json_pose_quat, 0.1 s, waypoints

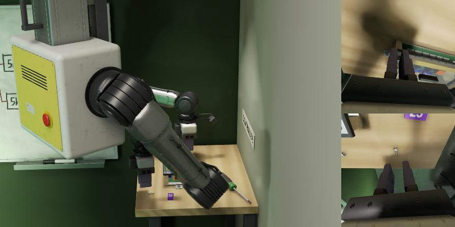R 279 57 51, 0 0 -100, -42 -91 0, 20. L 549 164 66, 0 0 -100, -50 -87 0, 8. Base. Camera -624 -1296 884, 56 75 -34, 80 -61 -2
{"right": {"position": [0.279, 0.057, 0.051], "rotation": [0.001, -0.977, 0.215, 0.001], "gripper": 0.020}, "left": {"position": [0.549, 0.164, 0.066], "rotation": [0.000, -0.967, 0.257, 0.000], "gripper": 0.008}, "base": [0.000, 0.000, 0.000]}

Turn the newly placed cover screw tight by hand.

{"right": {"position": [0.280, 0.057, 0.051]}, "left": {"position": [0.549, 0.164, 0.068], "rotation": [0.000, -1.000, -0.015, 0.000], "gripper": 0.013}}
